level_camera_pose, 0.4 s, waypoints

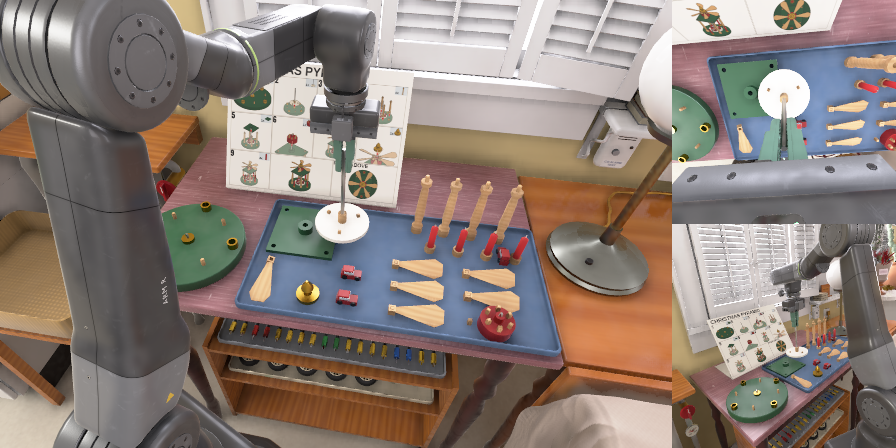R 20 438 596, 0 100 0, 99 0 -16, 7. Base. Camera 643, 1 70 71, 100 -1 0
R505609399500600500599500484007 B500500500

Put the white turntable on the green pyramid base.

R476606397500600500599500483000
